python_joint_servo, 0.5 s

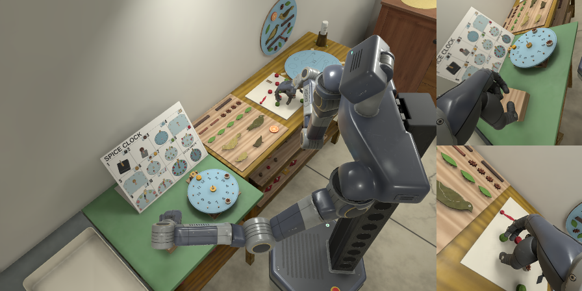R joints 69 13 19 101 26 -90 -50, 211 -569 57, 0 1 -100, 84 -54 0, 33, tips 15 23 125, 24 71 126, 7 71 126, -10 40 66, -21 39 59. L joints 15 63 -4 40 42 -103 -84, 616 219 157, 0 0 -100, -14 99 0, 9, tips 17 -30 106, 18 -64 108, 7 -44 74, -10 -40 66, -21 -39 60. Torso joints 608. Base. Camera 353 738 1296, 11 -62 -77, -99 -9 -7
right.servo_j([1.209, 0.222, 0.325, 1.757, 0.452, -1.578, -0.873])
right.gripper.move(0.033)
right.move_thumb(0.015, 0.023, 0.125)
right.move_index(0.024, 0.071, 0.126)
right.move_middle(0.007, 0.071, 0.126)
right.move_ring(-0.010, 0.040, 0.066)
right.move_little(-0.021, 0.039, 0.059)
left.servo_j([0.254, 1.105, -0.074, 0.706, 0.731, -1.795, -1.473])
left.gripper.move(0.009)
left.move_thumb(0.017, -0.030, 0.106)
left.move_index(0.018, -0.064, 0.108)
left.move_middle(0.007, -0.044, 0.074)
left.move_ring(-0.010, -0.040, 0.066)
left.move_little(-0.021, -0.039, 0.060)
torso.move(0.608)
base.move(0.000, 0.000, 0.000)

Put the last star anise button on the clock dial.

right.servo_j([1.376, 0.473, 0.382, 1.433, 0.415, -1.600, -1.095])
right.move_thumb(0.015, 0.022, 0.125)
right.move_little(-0.021, 0.039, 0.058)
left.servo_j([0.254, 1.106, -0.074, 0.704, 0.731, -1.794, -1.474])
left.move_middle(0.007, -0.044, 0.073)
